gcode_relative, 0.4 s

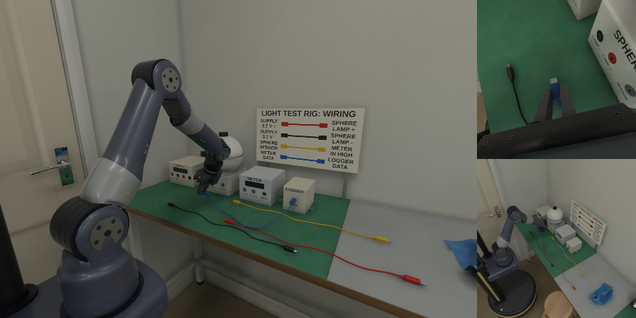R 536 117 53, 7 50 -86, 99 -11 1, 16. Base. Camera -133 -486 412, 82 51 -24, 53 -85 -2

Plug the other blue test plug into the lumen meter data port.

G91 G1 X-2.3 Y-26.8 Z52.1 A0.2 B0.2 C-16.1 S0.0
